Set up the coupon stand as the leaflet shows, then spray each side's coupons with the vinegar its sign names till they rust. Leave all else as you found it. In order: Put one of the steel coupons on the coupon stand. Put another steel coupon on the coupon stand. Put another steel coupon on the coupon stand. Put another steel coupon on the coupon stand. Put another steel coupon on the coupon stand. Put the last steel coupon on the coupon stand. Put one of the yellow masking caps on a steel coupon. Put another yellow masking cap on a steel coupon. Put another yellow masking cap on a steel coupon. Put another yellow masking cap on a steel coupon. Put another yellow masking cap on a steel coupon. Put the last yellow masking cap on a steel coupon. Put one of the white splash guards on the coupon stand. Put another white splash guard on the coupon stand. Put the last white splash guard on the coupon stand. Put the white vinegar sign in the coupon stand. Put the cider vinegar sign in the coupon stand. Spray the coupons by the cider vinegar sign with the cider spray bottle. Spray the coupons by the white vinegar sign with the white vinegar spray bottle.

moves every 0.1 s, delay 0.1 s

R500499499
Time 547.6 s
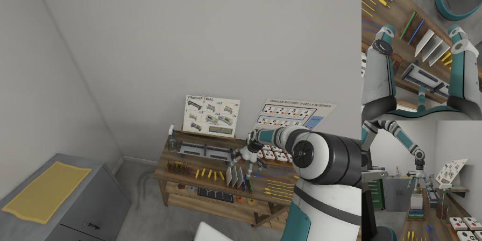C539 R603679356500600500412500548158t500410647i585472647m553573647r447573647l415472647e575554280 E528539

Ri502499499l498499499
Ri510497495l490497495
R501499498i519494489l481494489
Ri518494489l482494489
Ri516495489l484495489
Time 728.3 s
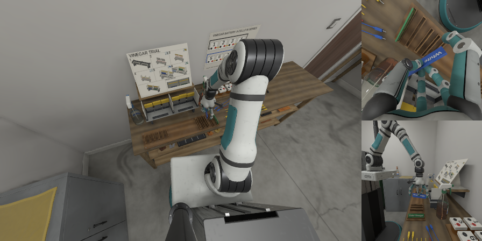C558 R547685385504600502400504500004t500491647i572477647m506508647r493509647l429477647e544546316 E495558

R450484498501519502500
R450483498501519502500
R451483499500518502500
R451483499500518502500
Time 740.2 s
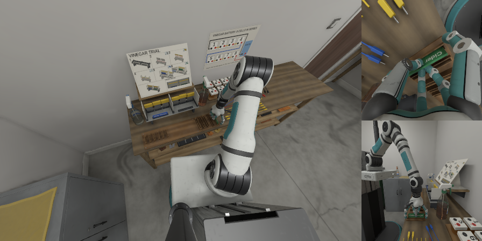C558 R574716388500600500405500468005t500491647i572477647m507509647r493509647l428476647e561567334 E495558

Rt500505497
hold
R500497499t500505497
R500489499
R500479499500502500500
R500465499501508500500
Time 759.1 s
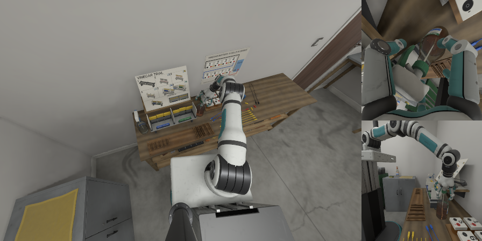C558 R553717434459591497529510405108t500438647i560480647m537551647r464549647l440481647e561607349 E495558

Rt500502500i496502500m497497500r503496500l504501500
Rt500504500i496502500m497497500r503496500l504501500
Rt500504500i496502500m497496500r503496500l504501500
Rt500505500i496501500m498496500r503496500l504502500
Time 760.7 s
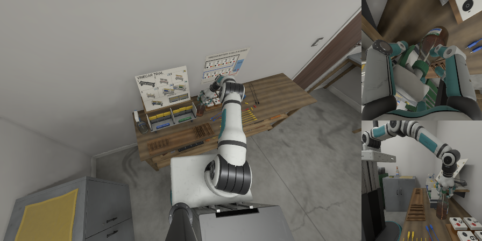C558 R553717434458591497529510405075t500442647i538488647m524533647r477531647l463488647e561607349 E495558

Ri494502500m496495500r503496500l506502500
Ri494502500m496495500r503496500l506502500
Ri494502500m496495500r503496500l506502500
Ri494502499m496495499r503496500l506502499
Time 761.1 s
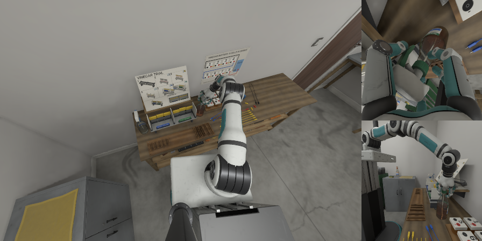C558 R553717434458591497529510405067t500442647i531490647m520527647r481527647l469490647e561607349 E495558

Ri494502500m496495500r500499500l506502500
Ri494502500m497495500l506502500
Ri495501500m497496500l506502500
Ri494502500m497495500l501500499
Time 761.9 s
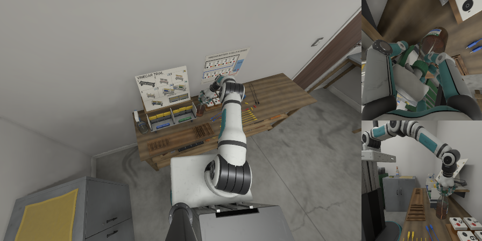C558 R553717434459591497529510405059t500442647i521493648m513518648r480526647l473492647e561607349 E495558

Rt500509499i488504494m494491494r508490495l514504494
Rt500510499i487504493m492489493r508490495l516504493
Ri487504493r505492497
Rr503494498
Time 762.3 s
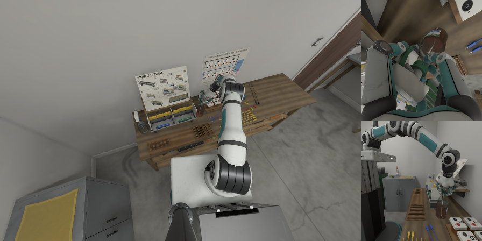C558 R553717434459591497529510405053t500444646i520493646m512517646r485522644l475492647e561607349 E495558

Rm493489494r502495499
Ri488504494
hold
hold
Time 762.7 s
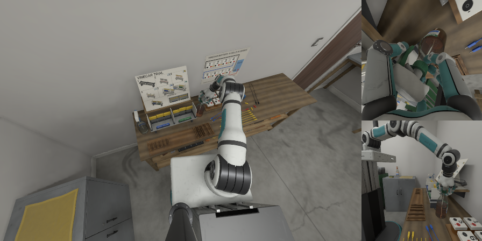C558 R552716434459591497529510405053t500444646i519494646m512517646r484523645l475492647e561607349 E495558

hold
hold
Ri489503495m495490494r502494498
hold
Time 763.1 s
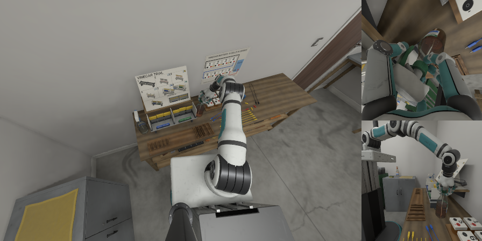C558 R552716434459591497529510405053t500444646i519494646m512517646r484523645l474492647e561607349 E495558

R500494499
R500483499
R501467499501501500500
R501452499m495491495r501494499l516504493
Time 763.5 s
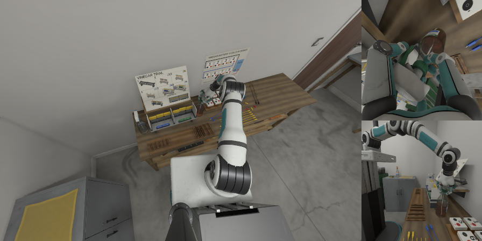C559 R552713433459591497529510405053t500444647i519494646m512516646r484523645l475492647e561605348 E495558

R501443495
R502443491500501500500
R504452480
R507466466500501501500r500493498
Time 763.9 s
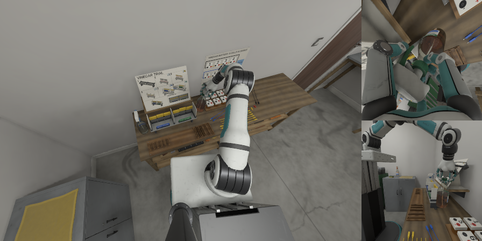C559 R553691431459591499527511404053t500444647i519494646m513516646r484523645l475492647e561587344 E495558

R509479454499501501500
R510489449499501501500
R510495447499501501500m494492495l516503492
R510498447499501502500
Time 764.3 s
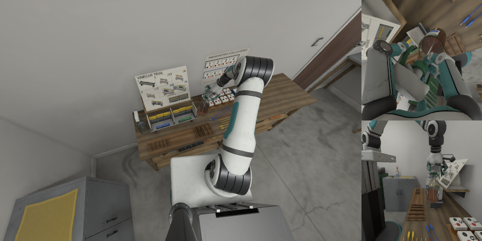C558 R556684412458591500525511404053t500444647i519494646m513516646r484523645l475492647e562568334 E495558

R508498447
R505498447499500502500m495493496
R500497447499500502500
R494498447499501502500
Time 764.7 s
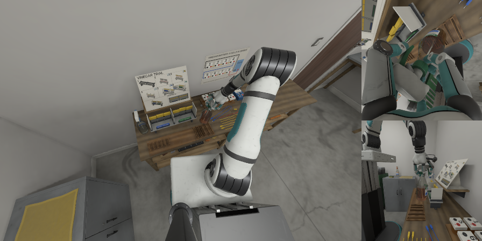C558 R559684390456590500524511403053t500444647i519494646m512516646r484523645l475492647e564556324 E495558

R487498448499501502500
R482498450
R479497451499500502500
R477498452499501502500
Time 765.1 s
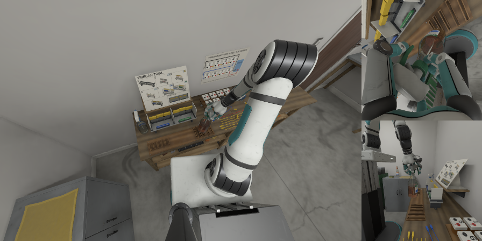C558 R554684371454589500522511403053t500444647i519494646m512516646r484523645l475492647e562547314 E495558

R476499452499501502500
R476499453499501502500
R477505455498500502500
R478516459497500502500i488502495m495494497l517503492
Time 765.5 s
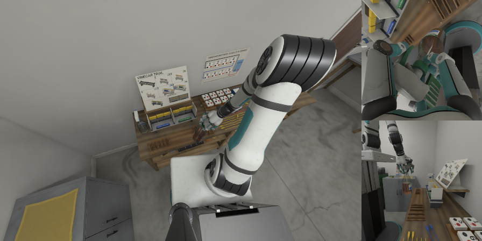C558 R542685349452588500520511403053t500444647i519494646m512516646r484523645l475492647e558540305 E495558

R481529470494501501500
R487540484492501500500
R493547496491501499500
R497550503491501499500
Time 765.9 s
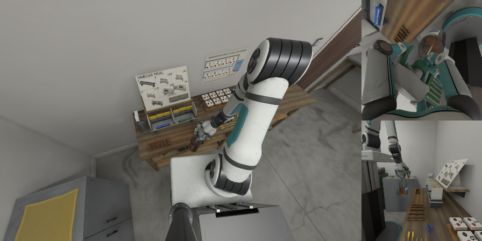C558 R535697339452587494519504402053t500444647i519494647m512516646r484523645l475492647e557545314 E495558

R499549506492501499500
R499549507492501499500
R499542505493501499500
R499530503495501499500
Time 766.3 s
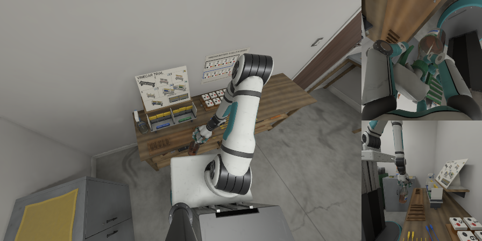C558 R533722340453587482518489402053t500444647i519493647m512516646r484523645l475492647e559565333 E495558

R500516502497501500500
R500506500
R501501500499500500500
R501499499499500500500
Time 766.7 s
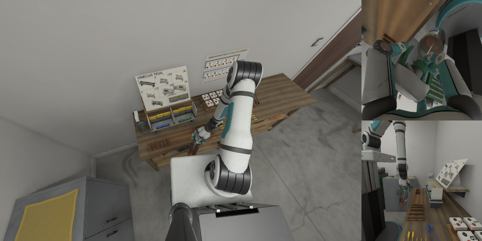C558 R533729341454586479517486402053t500444647i519493647m512516646r484523645l475492647e559574339 E495558

hold
hold
R501497499499500501500
hold
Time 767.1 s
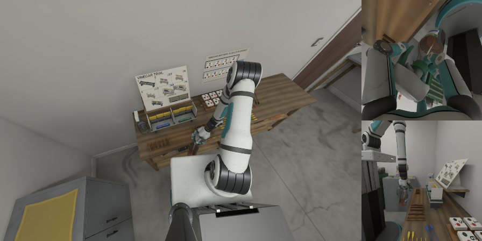C558 R533729341454586479517485403053t500444647i519493647m512516646r484523645l475492647e559575340 E495558

Rt500517496i479504487m490487491r505485494l527506484
Rt500527493i469508477m483477482r513476486l537510474
Rt500530491i465510473m481475478r515473483l540511470
Rt500526492i465511472r513476485l540512469
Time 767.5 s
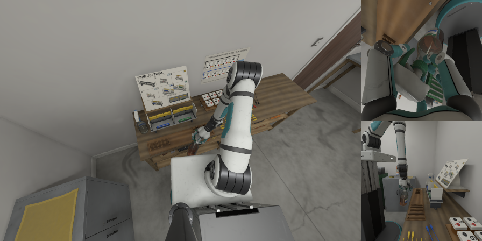C558 R533729341454586479517485403044t500451645i518491646m511513645r486519643l476491647e559575340 E495558

Rt500521493i466513473m481477478r511478487l540514469
Rt500518494l539514471
Ri467514473m480477478
Rt500512497i472512480m485484486r506483493l534512477
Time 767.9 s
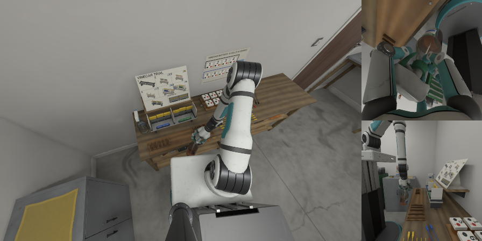C558 R533729341454586479517485403040t500455645i518491646m511513645r487518643l476490646e559575340 E495558

Rt500508498i476511484m488488490r503488496l529511481
Rt500506499i480511487m490491493r501490498l526510485
R501498499499500501500t500505499i482510489m491493494r500492498l524509486
Rt500505498i484509490m492494495r500492498l522508487
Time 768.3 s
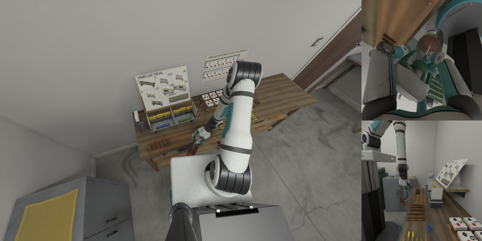C558 R533729341454586479517485403045t500450646i518492646m512514646r485520645l475491647e559575340 E495558

Ri485508491m493495496r501492498l521507488
Rt500507498i486507492r501493498l520507489
Rt500508499i487507492m494495496r501493498l519506490
Rt500508499i487507493r501493498
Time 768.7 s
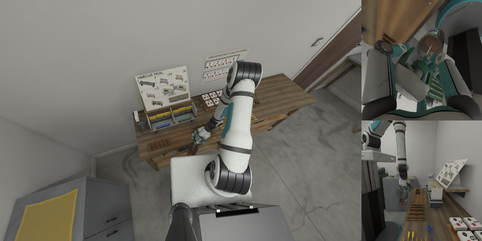C558 R533729341453586478517485403050t500446646i519493646m512515646r484522646l475492647e559575340 E495558

Rt500507499i488506493l518506491
Rm494495496
Rt500513497i481508488m490489492r505487494l525508485
Rt500524494i471511478m483480483r512477486l535511475
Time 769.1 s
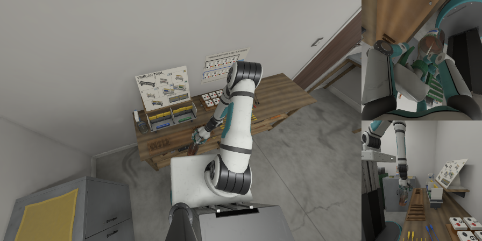C558 R533729341453586478517485403051t500446646i519493646m512515646r484522646l475492647e559575340 E495558

Rt500528492i466513472m480475478r515473482l540512469
Ri466513472m480475478r513476485l540513469
Rt500521493i465515471m480476478r512477487l540514468
Rt500518494i467515473r512478487l539514471
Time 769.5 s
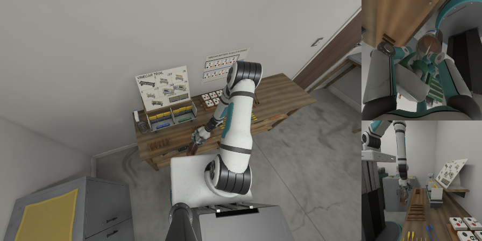C558 R533729341454586478517485403041t500455645i518492646m511514645r486519643l475491646e559575340 E495558

hold
Rt500513496i472515478m484482484r509482491l535513475
Rt500508497i477514483m487487489r505487495l530511480
Rt500505498i481513486m489491492r502490497l526510484
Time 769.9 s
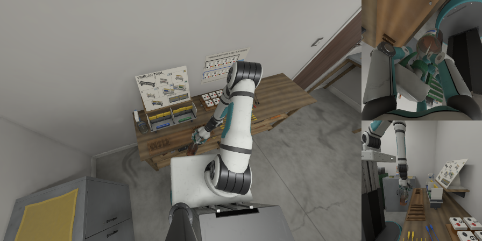C558 R533729341454586478517485403042t500454645i518492646m511514645r486519643l475491646e559575340 E495558

Rt500504499i483512489m491493494r501492498l524510486
Rt500505499i485512490m492494495r501493498l522509487
Rt500506499i486510491m493494496r501493498l521508488
Rt500506499i487509492m493494496l520507489
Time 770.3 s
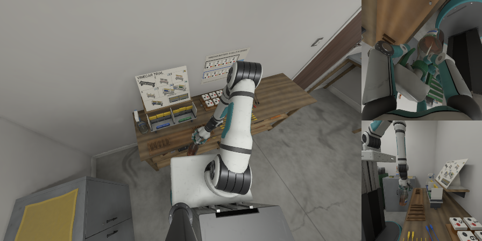C558 R533729341454586478517485403049t500448646i519494646m512516646r484522645l475493647e559575340 E495558

Ri487508492r501492498l519506490
Rm494494496r501493498
Rt500507499i488507493l518506491
Rt500513497i481509488m489488492r505487495l525508485
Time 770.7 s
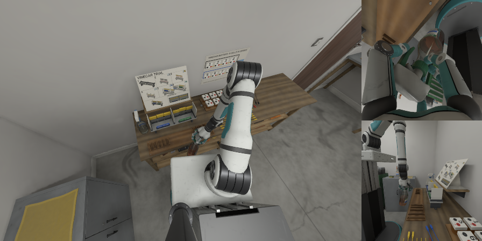C558 R533729341454586478517485403051t500447646i519495646m512516646r484523645l475493647e559575340 E495558

Rt500523494i471511478m482479482r512477487l535511475
Rt500527492i466513473m479474478r515473483l540512470
Ri466513472m480475477l540513469
Rt500520493i466515471m480476477r513477486l541514467
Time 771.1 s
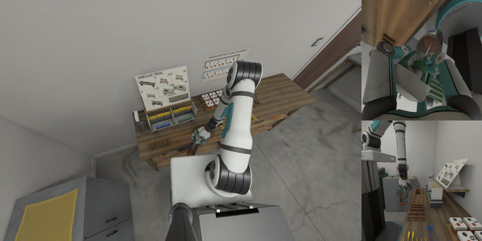C558 R533729341454586478517485403043t500453645i518494646m511514646r486520643l475492646e559575340 E495558

Rt500518494i468515473m479476477l538514470
Rr512477487
R500497500499499500500t500513496i472515478m483482484r509481491l534513476
R500497501499496500500t500508498i477514483m486487489r505486495l530512481
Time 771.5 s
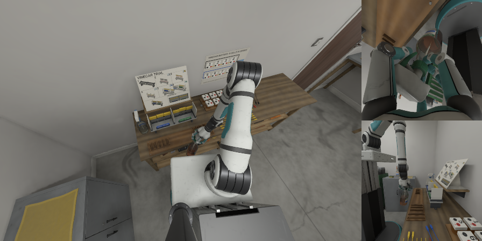C558 R533729341454586478517485403041t500455645i518493646m511514645r487519643l475492646e559575340 E495558

R499497503499493501500t500505499i481513487m489490492r502489497l526511484
R498498504499490501500t500504499i483512489m490492494r501491498l524510486
R498498504499488501500t501504499i485511490m491494495r501492498l522509487
R499497504499490500500i486510491m492494495l521508488
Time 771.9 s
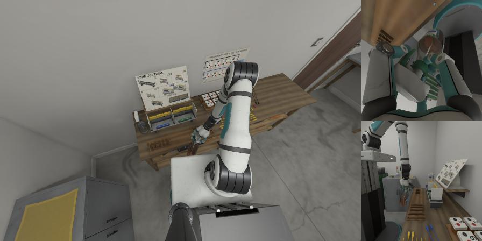C558 R532729343457586473529484405048t500449646i518494646m511515646r485522645l475493647e557575340 E495558

R500497502499493500500t501506498i487509491m492495495r501492497l520507489
Ri488508492l519507490
Rt500506499m493495496r501492498
Ri488507493r501492498l518506491
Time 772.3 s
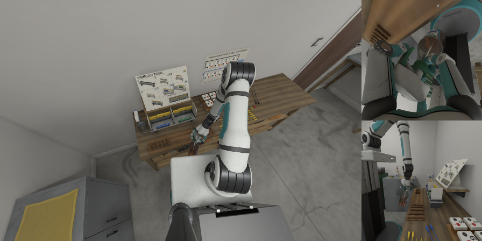C558 R532729344460586469537484408051t500446646i519496646m511516646r484523645l475493647e555576341 E495558

Ri489506493m494494496r501493498
Ri489506494
Rt500513498i482508489m489488492r505487495l525508486
Rt500523495i472510480m482479483r513477487l535511476
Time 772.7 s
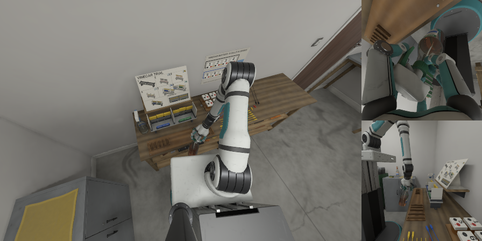C558 R532729344459586469536484408052t500446646i519496646m512517646r484523646l475493647e555576341 E495558

Rt500528492i467512474m479474477r516473482l539512470
Ri466512473r514475484l540512469
Rt500520493i466514471l540514467
Ri468514473m479476477r512477486l538514470
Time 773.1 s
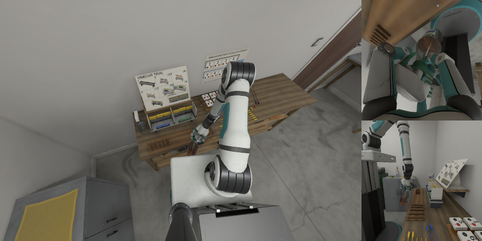C558 R532729344459586469536484408041t500455645i518494646m511514645r487519643l475492646e555576341 E495558

Ri468515473
Rt500513496i472514478m483482484r509481490l534513475
Rt500508498i477513484m486487489r506486495l530512481
Rt500504499i481512487m488490492r503490497l526510484
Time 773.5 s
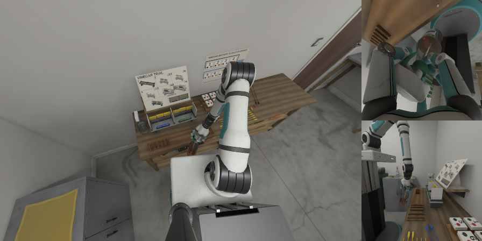C558 R532729344459586469536484408042t500455645i518494646m511514645r486520643l475492646e555576341 E495558

Rt500503499i483511489m490492494r502491498l524510486
Rt500504499i485510491m491494495r501492498l522509488
Rt501505498i486509491m492494495r501492498l521508488
Rt501506499i487508492m492495496r501492498l520507489
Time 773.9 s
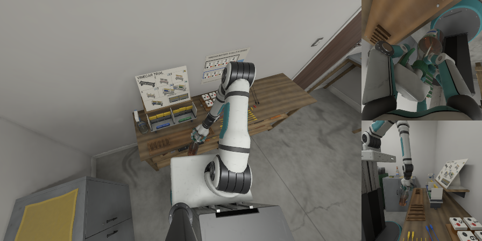C558 R532729344459586469536484408049t500448646i518495646m511516646r485522645l475493647e555576341 E495558

Ri488507493r501492498l519506490
Rt500507499m493495496r501493498
Rl518506491
Rt500513497i482508488m488489491r505487494l525508485
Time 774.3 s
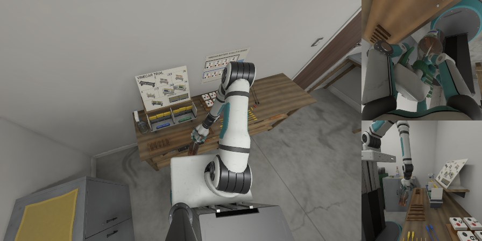C558 R532729344459586469536484408051t500446646i519495646m512516646r484523646l475493647e555576341 E495558

Rt500523494i471511479m482479482r513477486l535511475
Rt500528492i467512473m479475477r516473482l540512469
Rt500525493m479475477r514475485
Rt500520494i467514473l541514468
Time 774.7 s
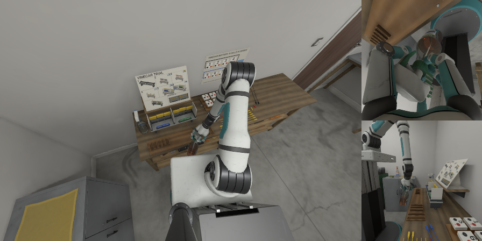C558 R532729344459586469536484408042t500455645i518494646m511514645r487519643l475492647e555576341 E495558

Ri468514474m479476477l538514470
hold
Rt500513496i472514479m483482484r509481490l535513475
Rt500508498i477513484m486487489r505486494l530511480
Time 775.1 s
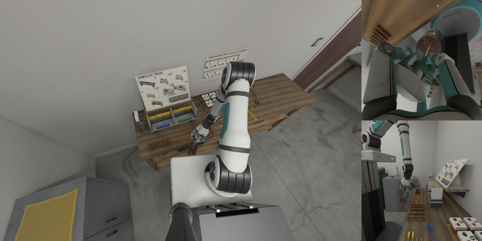C558 R532729344459586469536484408041t500456645i518494646m511514645r487519643l475492646e555576341 E495558

Rt500504499i481512487m488490492r503489497l526510484
Rt500503499i484511489m490492494r501491498l524510486
Rt501504499i485510491m491494495r501492498l522509487
Rt501505498i487509491m491494495r501492497l521508488
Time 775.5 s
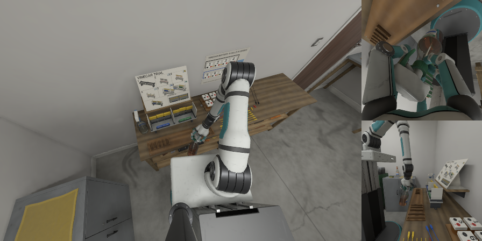C558 R532729344459586469536484408047t500449646i518495646m511515646r485521645l475493647e555576341 E495558

Ri487508492m492495495r501492497l520507489
Rt500506499i488507493m492495496r501493498l519506490
Rm493495496
Ri489506493l518505490
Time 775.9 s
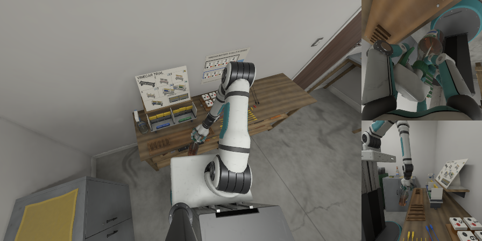C558 R532729344459586469536484408051t500446646i519496646m511516646r485522645l475493647e555576341 E495558

Ri489506494r501493498l518505491
Rt500512498i484507490m489489493r504488496l524507487
Rt500522495i473510481m483480484r511479488l534510477
Rt500528492i467512474m479474477r515473482l540512469
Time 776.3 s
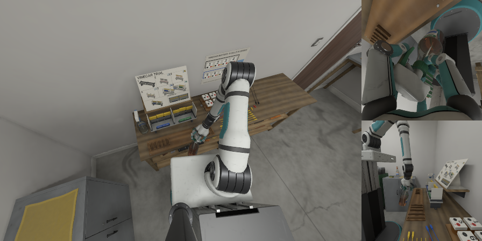C558 R532729344459586469536484408050t500447646i518496646m511516646r485522645l475493647e555576341 E495558

Ri467512473r514475484
Rt500521494i466514472m479475477l541513468
Rt500517494i468514474m479476476l539513470
Rr512477486
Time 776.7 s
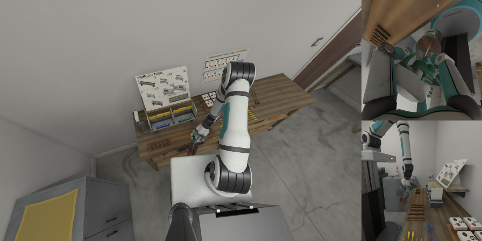C558 R532729344459586469536484408040t500456645i518494646m511514645r487519643l475492647e555576341 E495558

hold
R500497500499499501500t500513496i472514478m482481483r510481490l535513474
R500497500499496501500t500508498i477513483m485486488r506486494l531512479
R501498500499493500500t500504499i481512487m488489491r503489497l527511483
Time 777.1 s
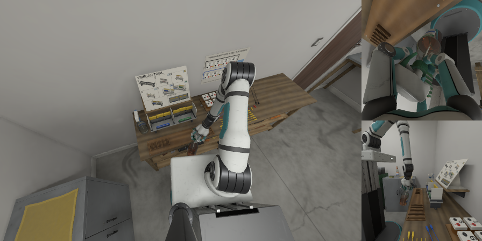C558 R532729344459586468538484409041t500455645i518494646m511514646r486520644l475493647e555576341 E495558

R501498500500490500500t500503499i484511489m489492493r502491498l524510485
R500498501500488501500t501504499i486510491m491494495r501492498l522509487
R500498500499489501500t501505498i487509491m491494495r501493497l521507488
R500498500499493501500i488508492m492495495r501493497l520506489
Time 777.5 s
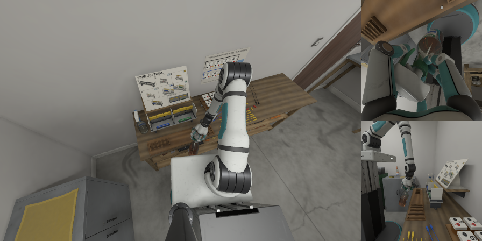C558 R532729344465586463551484415048t500448646i518495646m511516646r485522645l475493647e552576342 E495558

Rt501506499i488507493m493495496r501493498l519506490
R501497499499499500500i489506493
Rt500506499l518505490
Ri489506494r501493498l518505491
